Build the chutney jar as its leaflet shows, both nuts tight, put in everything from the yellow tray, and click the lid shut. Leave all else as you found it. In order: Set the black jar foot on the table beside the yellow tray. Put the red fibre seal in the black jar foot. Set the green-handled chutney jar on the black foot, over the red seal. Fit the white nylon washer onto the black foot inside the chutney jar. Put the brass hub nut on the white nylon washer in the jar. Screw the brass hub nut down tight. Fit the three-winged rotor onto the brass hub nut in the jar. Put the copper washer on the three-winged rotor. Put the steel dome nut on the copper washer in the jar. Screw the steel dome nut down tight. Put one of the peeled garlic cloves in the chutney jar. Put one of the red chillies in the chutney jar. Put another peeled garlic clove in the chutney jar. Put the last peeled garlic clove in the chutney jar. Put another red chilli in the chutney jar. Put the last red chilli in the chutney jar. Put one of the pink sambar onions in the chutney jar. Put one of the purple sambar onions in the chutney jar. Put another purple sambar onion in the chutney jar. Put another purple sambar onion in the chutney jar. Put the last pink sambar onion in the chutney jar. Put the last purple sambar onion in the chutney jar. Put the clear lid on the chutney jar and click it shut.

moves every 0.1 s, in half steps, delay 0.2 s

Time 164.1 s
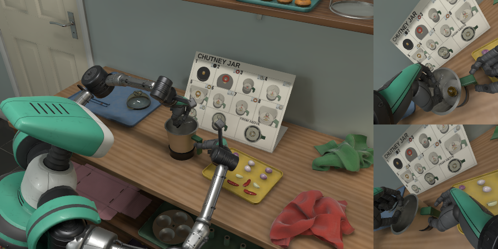C536 R517701491431540560572528563020t515523624i515571625m507543574r490540566l479539559e496709376 L499689508496600505448502415004t518467606i518440608m506455565r490458557l479459553e423663536

L498522500504500509500e504496491
L498546500508500518500e508492483
L500558498509500516500e510504490
L498558498505500507500e510514502
L498550500e507516508
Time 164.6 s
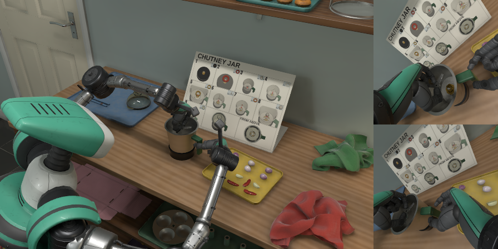C536 R517701491431540560572528563020t515523624i515571625m507543574r490540566l479539559e496709376 L499697508487599509448501415004t518467606i518440608m506455565r490458557l479459553e425662534

L498532502
L498522500
L500516500
L500516500
L500518500e498496498
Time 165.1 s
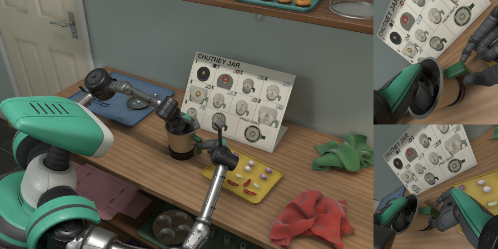C536 R517701491431541560572528563020t515523624i515571625m507543574r490540566l479539559e496709376 L499705508487599510448501415004t518467606i518441608m506455565r490458557l479459553e426665535

L498516500502500502500
hold
hold
hold
hold
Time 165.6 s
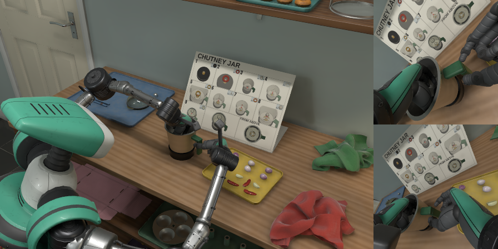C536 R517701491431541560572528563020t515523624i515571625m507543574r490540566l479539559e496709376 L499707508486599509448501414005t518468607i518442609m506455565r490458557l479459553e425665535

L500506500t499498498i500503498
L500504500t500499499i500501499
Lt500501500i500499500
Lt500502500i500498500
Lt501503501i500497500
Lt500504501i499496500
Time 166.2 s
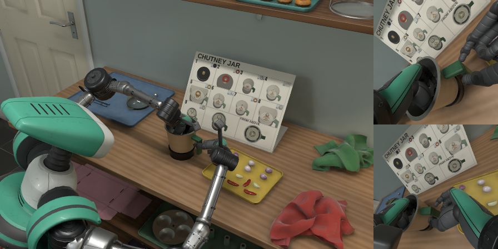C536 R517701491431541560572528563020t515523624i515571625m507543574r490540566l479539559e496709376 L499707508486599509448501415005t517469607i518442609m506455565r490458557l479459553e425665535

L500502500t500504500i499495500
Li499494500
L500502502t500500499i499496501
Li499496500m500501510r500502509l500502507
L500500502i500498500
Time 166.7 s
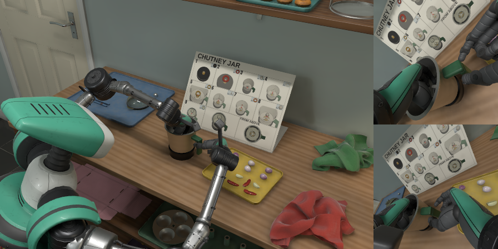C536 R517701491431541560572528563020t515523624i515571625m507543574r490540566l479539559e496709376 L499707508486599510448501415007t517470607i518441607m506455565r490458557l479459553e425665535

Lt500498499i500501499m500501505r500501505l500501504
Li500502499m500500497r500500497l501499498
L500492500i500501500m500500497r500500497
L500484500i500499500m500500497r500500497
L498474500i500498501m500500497r500499497l500500498
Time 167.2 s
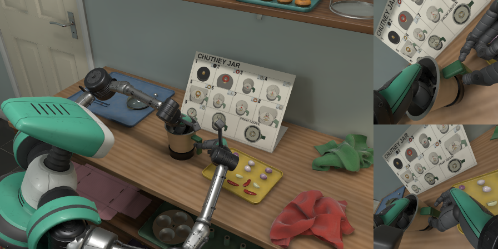C536 R517701491431541560572528563020t515523624i515571625m507543574r490540566l479539559e496709376 L499707508486598510448501415002t517467605i519443606m506457571r490460563l479460557e425664535

L498466500t500500501i499496501m500501503r500499503l500501503
L500442498499500496500m500500506l500501504
L502420498496500491500
L502422498492502488500m500499502r500500502e483472494
L502440498491502484500r500501501
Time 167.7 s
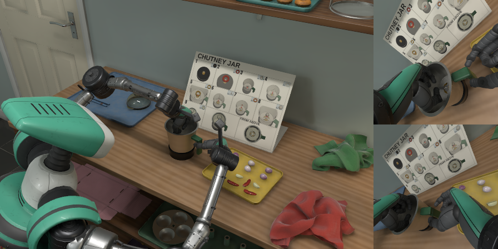C536 R517701491431540560572528563020t515523624i515571625m507543574r490540566l479539559e496709376 L499693508489599509448502415004t517467606i518439608m506457574r490459565l479461559e424661533

L502466498494500489500
hold
hold
hold
L488486510500504500500
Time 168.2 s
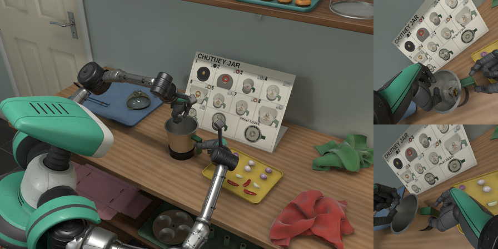C536 R517701491431540560572528563020t515523624i515571625m507543574r490540566l479539559e496709376 L500685507496600504448502415004t517467606i518439608m506457574r490460566l479461560e421658533

L475480521500510500500
L451494545500522500500
L430514567500534500500t500501500i500499500
L415524582498540500500e389542596
L410526585498542502500e376554588
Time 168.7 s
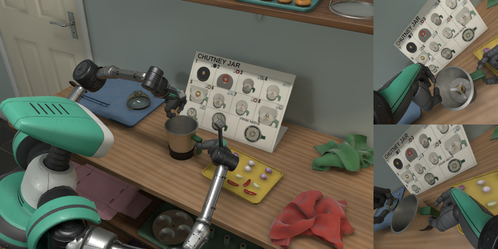C536 R517701491431540560572528563020t515523624i515571625m507543574r490540566l479539559e496709376 L490684516497600505435502424005t517467606i518439608m506457574r490460566l479461560e410661546

L408526582498546502500e369568574
L408526584500546502500i500499500e367578557
L409526587500546500500e373590540
L409526587498548502500t501501500
L407526586498548502500
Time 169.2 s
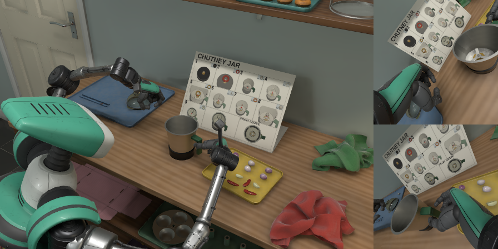C536 R517701491431540560572528563020t515523624i515571625m507543574r490540566l479539559e496709376 L468691537500600506411502454006t517468606i518437608m506457574r490460566l479461560e382675562

L407526586500548500500t500501500
L409526587500548500500
L409526587500548502500t500501500i500499500
L409526587500548502500t500501500
L409526587500548500500t500501500
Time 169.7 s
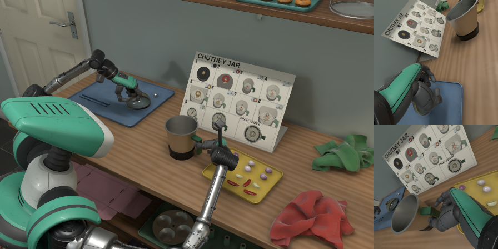C536 R517701491431541560572528563020t515523624i515571625m507543574r490540566l479539559e496709376 L441699563502600505400502502007t518469606i518437608m506457574r490460566l479461560e346698560

L409526587500546500500
L410528585500544502500t500501500e484514490
L415528582500542502500e497508497
L422528575500538500500e503502503
L448532550502526500500e500500500
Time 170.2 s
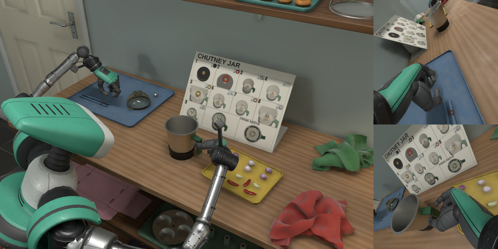C536 R517701491431541560572528563020t515523624i515571625m507543574r490540566l479539559e496710377 L417707587505600503410503543009t518470606i518436608m506457574r490460566l479461560e338703556

L474538523502512502500e495504497
Re498494498 L492526507e497506497
L500508502502502502500
hold
L500500498
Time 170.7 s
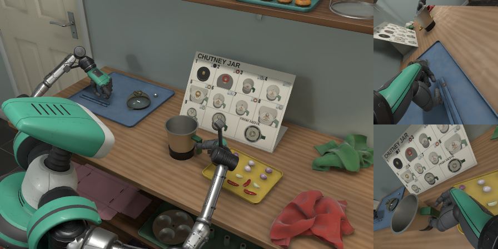C536 R517700491431541560572528563020t515523624i515571625m507543574r490540566l479539559e496708376 L410714594505600503416502554009t518471606i518436608m506457574r490460566l479461560e338704555

L501502496
L497514487
L493526478502500498500
L493530484
L497528493
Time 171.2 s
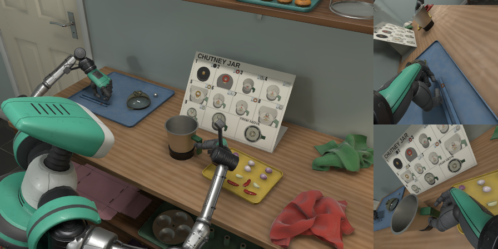C536 R517701491431541560572528563020t515523624i515571625m507543574r490540566l479539559e496709376 L409717591505600504416502554009t518471606i518436608m506457574r490460566l479461560e335705553

L498518498
hold
Li499499501
hold
Lt500498501i500502501
L500502502t500495501i500504501
L500504502t500495500
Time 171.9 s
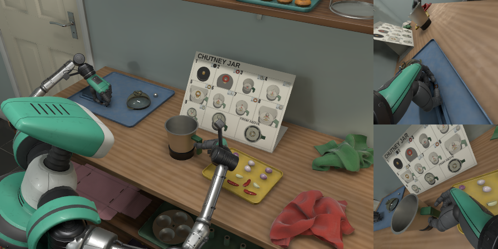C536 R517701491431540560572528563020t515523624i515571625m507543574r490540566l479539559e496709376 L409721590505600505416502554009t517470606i518437607m506457574r490460566l479461560e333706552

Li500505500
L500504502t500498500i500505500
hold
Lt500498500i500504501
Lt500501499i500501499
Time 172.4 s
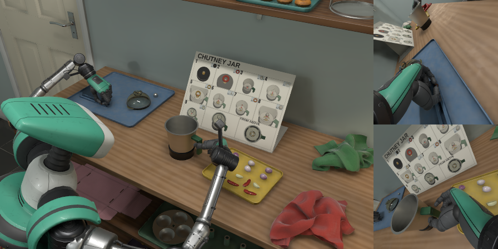C536 R517701491431540560572528563020t515523624i515571625m507543574r490540566l479539559e496709376 L409721590505600505416502554000t517465606i518443607m506457574r490460566l479461560e333706552

Lt500500499m500500497r500500498l500500498
Lt501498499i501503499r500500497l501500497
Li500502500m500500497r500500497
Lm500500497r500500497l501499498
Lt500498499r500499498l500499498
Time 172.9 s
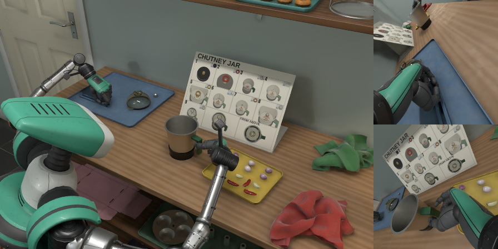C536 R517701491431540560572528563020t515523624i515571625m507543574r490540566l479539559e496709376 L409721591505600505416502554001t518465606i519443607m506456571r490460563l479461557e334706552

Lm500500498
hold
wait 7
L498500502
L498496502
L500488502
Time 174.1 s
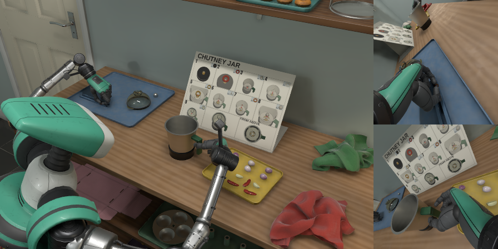C536 R517701491431540560572528563020t515523624i515571625m507543574r490540566l479539559e496709376 L409721591505600505416502554001t517465606i519443607m507456568r490459561l479460555e334706552

L502480498
L508470492
L518464481
L546464459
L571466438
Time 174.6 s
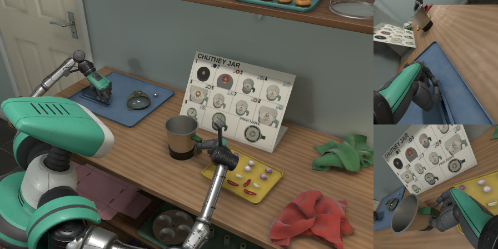C536 R517701491431541560572528563020t515523624i515571625m507543574r490540566l479539559e496709376 L411715589505600505416502554000t517465606i519443608m507456568r490459561l479460555e335705554

L587468423
L590468417
L592468416
L592466416
L592466416
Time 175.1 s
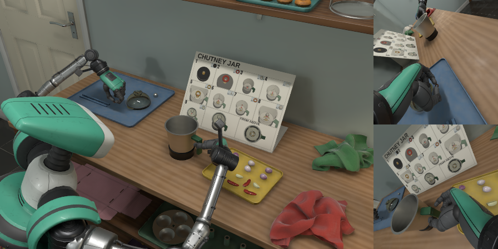C536 R517701491431541560572528563020t515523624i515571625m507543574r490540566l479539559e496709376 L431707571504600505416501554000t517465606i519443608m507456568r490459561l479460555e342701558

L592468416e571464522
L592468418500498500500e576456517
L592466418e582450510
L592468416e589450505
L594468418e593452498
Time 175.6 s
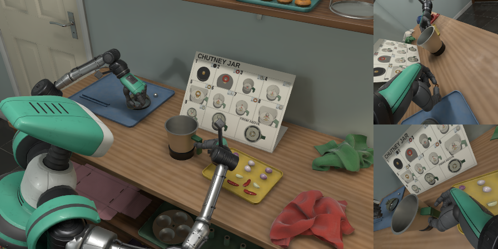C536 R517700491431541560572528563020t515523624i515571625m507543574r490540566l479539559e496708376 L456697548504600505416501554000t517465606i519443608m507456568r490459561l479460555e360691564

L594464418e597448488
L592464418
L592466416500500500500
L594468418e599456460
L591476422e590460454
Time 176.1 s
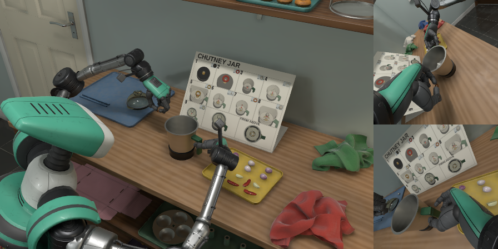C536 R517701491431541560572528563020t515523624i515571625m507543574r490540566l479539559e496708376 L483687523503600504416500554000t517465606i519443608m507456568r490459561l479460555e392675561

L581486430e577474455
L551510456e544492475
L522534482e513506497
L504528499
hold
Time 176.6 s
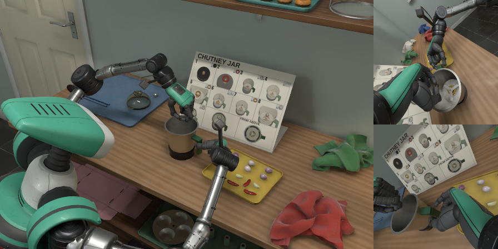C536 R517701491431540560572528563020t515523624i515571625m507543574r490540566l479539559e496709376 L501688507503600504416500554000t517465606i519443608m507456568r490459561l479460555e408670552

hold
hold
Li500503499r500500499
hold
L500498500
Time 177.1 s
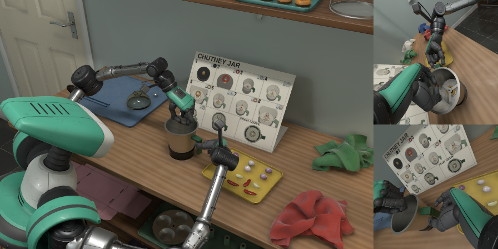C536 R517701491431540560572528563020t515523624i515571625m507543574r490540566l479539559e496708376 L500689507503600504416500554000t517465606i519443608m507456568r490459561l479460555e408670552

L500498502
hold
L500498500
hold
hold
L502516500507500497500
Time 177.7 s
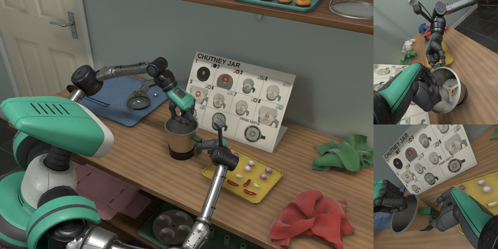C536 R517701491431541560572528563020t515523624i515571625m507543574r490540566l479539559e496708376 L501689508503600504416500554000t517466606i519444608m507456568r490459561l479460555e408670552

L504534501515500495500
L502544500515500497500
L502540500509500498500
L500530500504500499500
L498520500
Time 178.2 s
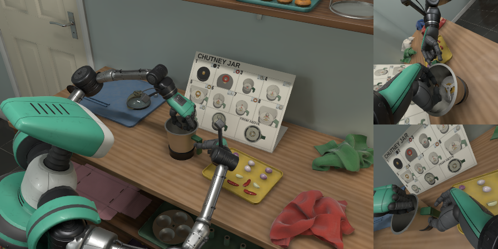C536 R517701491431540560572528563020t515523624i515571625m507543574r490540566l479539559e496708376 L502697508506599513416498553000t517466606i519444608m507456568r490459561l479460555e408672553

L498516500
L500514500
L500512500
L500510500
L500512500
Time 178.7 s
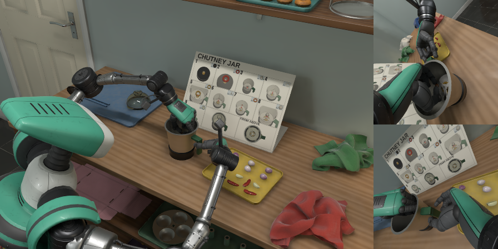C536 R517701491431541560572528563020t515523624i515571625m507543574r490540566l479539559e496708376 L502702508506599514416497553000t517466606i519444608m507456568r490459561l479460555e407674554

L500514500e496498501
L500514500
L500512500
L500508500
L500506500
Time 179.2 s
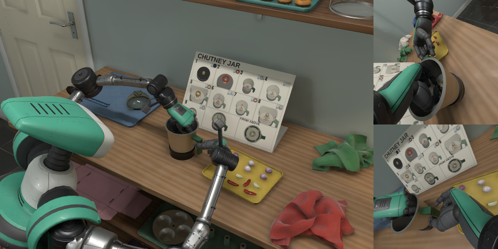C536 R517701491431541560572528563020t515523624i515571625m507543574r490540566l479539559e496709376 L502705508506599514416497553000t517466606i519444608m507456568r490459561l479460555e407674555

hold
L500504500
hold
L498504500498500502500
hold
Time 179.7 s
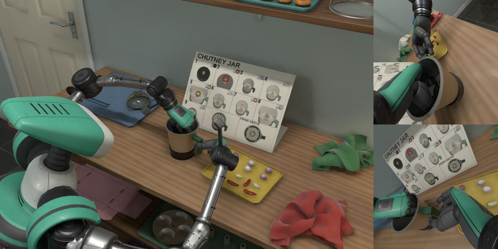C536 R517701491431541560572528563020t515523624i515571625m507543574r490540566l479539559e496708376 L502706508506599514415497553000t517466606i519444608m507456568r490459561l479460555e407675555

L498502498497500503500
hold
L498502498498500502500
hold
L500504500
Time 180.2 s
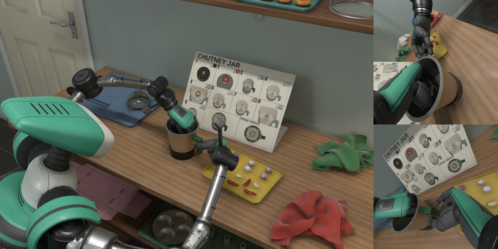C536 R517701491431541560572528563020t515523624i515571625m507543574r490540566l479539559e496708376 L501707508504599512415497553000t517466606i519444608m507456568r490459561l479460555e407675555

L500504500502500500500
hold
L500504500502500500500
hold
hold
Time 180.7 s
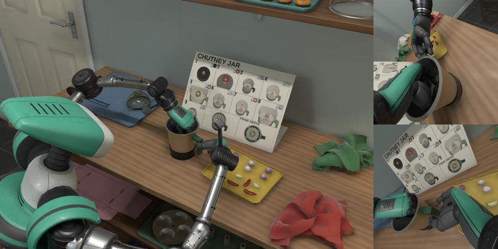C536 R517701491431541560572528563020t515523624i515571625m507543574r490540566l479539559e496709376 L501707508505599512415498553000t517465606i518444608m507456568r490459561l479460555e407675555

hold
L500504500
hold
L500506500
Lt500499500
